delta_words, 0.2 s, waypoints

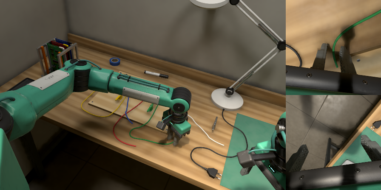R 299 512 281, 0 100 0, -31 0 95, 110. L 162 757 633, 1 100 -1, -56 1 83, 26. Camera 1581, 4 64 77, 100 -6 0

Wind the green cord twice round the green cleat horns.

R right 0 L left 1 down 16 tipaway 0
